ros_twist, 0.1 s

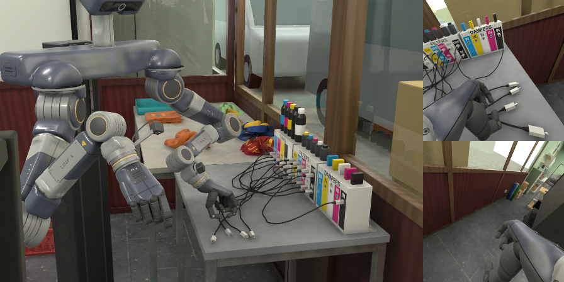R 447 -269 234, 11 24 -97, 91 -42 0, 36, tips 15 12 111, 15 82 113, 7 44 74, -10 40 66, -21 39 60. L 333 180 33, 31 -21 -93, -57 -82 0, 7, tips 18 -31 107, 18 -63 108, 7 -43 75, -10 -40 66, -22 -40 59. Base. Camera 1071 -1014 692, -53 80 -28, 83 55 0

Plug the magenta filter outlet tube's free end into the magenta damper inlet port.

right_twist: {linear: {x: 0.000, y: 0.000, z: 0.000}, angular: {x: 0.00, y: 0.00, z: 0.00}}
right_gripper: {position: 0.036}
right_thumb: {thumb_x: 0.000, thumb_y: 0.000, thumb_z: 0.000}
right_index: {index_x: 0.000, index_y: 0.000, index_z: 0.000}
right_middle: {middle_x: 0.000, middle_y: 0.000, middle_z: 0.000}
right_ring: {ring_x: 0.000, ring_y: 0.000, ring_z: 0.000}
right_little: {little_x: 0.000, little_y: 0.000, little_z: 0.000}
left_twist: {linear: {x: 0.000, y: 0.000, z: 0.000}, angular: {x: 0.00, y: 0.00, z: 0.00}}
left_gripper: {position: 0.007}
left_thumb: {thumb_x: 0.000, thumb_y: 0.000, thumb_z: 0.000}
left_index: {index_x: 0.000, index_y: 0.000, index_z: 0.000}
left_middle: {middle_x: 0.000, middle_y: 0.000, middle_z: 0.000}
left_ring: {ring_x: 0.000, ring_y: 0.000, ring_z: 0.000}
left_little: {little_x: 0.000, little_y: 0.000, little_z: 0.000}
cmd_vel: {linear: {x: 0.000, y: 0.000}, angular: {z: 0.00}}
